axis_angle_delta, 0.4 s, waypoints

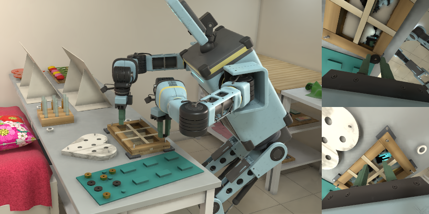R 522 16 80, 0 0 -100, -25 -97 0, 40. L 364 160 67, -1 1 -100, -87 -49 0, 28. Base. Camera 708 1622 727, -21 -92 -34, -98 21 3

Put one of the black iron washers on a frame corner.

right position: 0.0 0.0 -0.1; rotation: -0.65 -0.19 -0.73 0.7
left position: -0.5 0.8 -0.3; rotation: 0.74 0.38 -0.56 0.9; gripper: 0.0
base: 0.0 0.0 0.0
